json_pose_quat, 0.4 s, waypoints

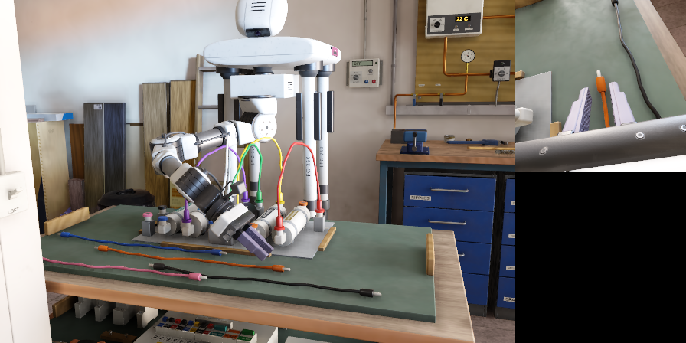R 833 211 59, 3 77 -64, 100 -4 0, 26. Base. Camera 1785 527 429, -93 -32 -18, -32 95 -2
{"arm": {"position": [0.833, 0.211, 0.059], "rotation": [0.295, -0.654, -0.627, -0.305], "gripper": 0.026}, "base": [0.000, 0.000, 0.000]}

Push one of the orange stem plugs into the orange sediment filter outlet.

{"arm": {"position": [0.835, 0.236, 0.033], "rotation": [0.300, -0.645, -0.633, -0.305]}}
